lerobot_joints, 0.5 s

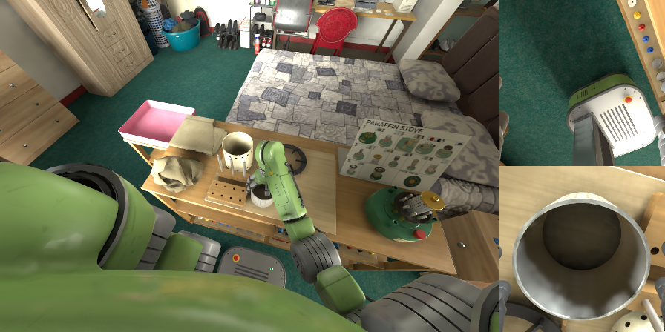R joints -35 -15 65 59 126 140 55, 418 37 108, 0 0 -100, -26 97 0, 126, tips 19 -74 147, 18 74 147, -18 74 147, -18 -74 147. L joints 90 -20 38 92 56 -142 116, 84 528 49, 0 0 -100, 87 -50 0, 126, tips 18 74 147, 18 -74 147, -18 -74 147, -18 74 147. Torso joints 751. Base. Camera 99 20 784, 51 14 -85, 26 -97 0
{"right_j1.pos": -34.8, "right_j2.pos": -14.8, "right_j3.pos": 65.2, "right_j4.pos": 58.6, "right_j5.pos": 125.7, "right_j6.pos": 140.2, "right_j7.pos": 55.4, "right_grip.pos": 100, "right_thumb_x.pos": 18.5, "right_thumb_y.pos": -74.0, "right_thumb_z.pos": 146.8, "right_index_x.pos": 18.4, "right_index_y.pos": 73.9, "right_index_z.pos": 146.6, "right_middle_x.pos": -18.4, "right_middle_y.pos": 74.2, "right_middle_z.pos": 146.5, "right_ring_x.pos": -18.4, "right_ring_y.pos": -73.9, "right_ring_z.pos": 146.7, "left_j1.pos": 89.7, "left_j2.pos": -19.7, "left_j3.pos": 37.8, "left_j4.pos": 92.0, "left_j5.pos": 55.6, "left_j6.pos": -141.9, "left_j7.pos": 116.0, "left_grip.pos": 100, "left_thumb_x.pos": 18.4, "left_thumb_y.pos": 74.0, "left_thumb_z.pos": 146.6, "left_index_x.pos": 18.4, "left_index_y.pos": -74.1, "left_index_z.pos": 146.5, "left_middle_x.pos": -18.4, "left_middle_y.pos": -74.1, "left_middle_z.pos": 146.5, "left_ring_x.pos": -18.4, "left_ring_y.pos": 74.1, "left_ring_z.pos": 146.5, "t1.pos": 751.1, "forward.pos": 0.0, "left.pos": 0.0, "turn_left.pos": 0.0}

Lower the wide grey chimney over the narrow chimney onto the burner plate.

{"right_j1.pos": -34.8, "right_j2.pos": -14.2, "right_j3.pos": 62.0, "right_j4.pos": 59.7, "right_j5.pos": 127.9, "right_j6.pos": 137.3, "right_j7.pos": 57.6, "right_grip.pos": 100, "right_thumb_x.pos": 18.5, "right_thumb_y.pos": -74.1, "right_thumb_z.pos": 146.9, "right_index_x.pos": 18.4, "right_index_y.pos": 73.4, "right_index_z.pos": 146.5, "right_middle_x.pos": -18.4, "right_middle_y.pos": 73.6, "right_middle_z.pos": 146.8, "right_ring_x.pos": -18.4, "right_ring_y.pos": -73.5, "right_ring_z.pos": 146.6, "left_j1.pos": 89.7, "left_j2.pos": -19.7, "left_j3.pos": 37.7, "left_j4.pos": 92.0, "left_j5.pos": 55.5, "left_j6.pos": -141.9, "left_j7.pos": 116.0, "left_grip.pos": 100, "left_thumb_x.pos": 18.4, "left_thumb_y.pos": 74.0, "left_thumb_z.pos": 146.6, "left_index_x.pos": 18.4, "left_index_y.pos": -74.1, "left_index_z.pos": 146.5, "left_middle_x.pos": -18.4, "left_middle_y.pos": -74.1, "left_middle_z.pos": 146.5, "left_ring_x.pos": -18.4, "left_ring_y.pos": 74.1, "left_ring_z.pos": 146.5, "t1.pos": 751.1, "forward.pos": 0.0, "left.pos": 0.0, "turn_left.pos": 0.0}
